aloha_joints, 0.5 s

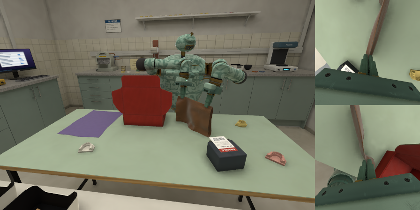R joints 116 12 -91 104 124 -111 83, 470 6 179, 27 -3 -96, 68 -70 21, 2. L joints 98 28 -69 76 125 -115 -52, 616 141 179, 10 -24 -97, -68 70 -24, 2. Torso joints 247. Base. Camera 1446 -8 487, -92 -15 -35, -15 99 -2
[1.707, 0.494, -1.198, 1.321, 2.185, -2.012, -0.904, 0.02, 2.021, 0.202, -1.588, 1.812, 2.169, -1.935, 1.444, 0.02, 0.247, 0.000, 0.000, 0.000]

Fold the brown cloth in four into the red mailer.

[1.574, 0.699, -1.246, 1.582, 2.160, -1.994, -0.863, 0.00, 1.878, 0.071, -1.636, 1.855, 2.012, -1.794, 1.574, 0.00, 0.247, 0.000, 0.000, 0.000]
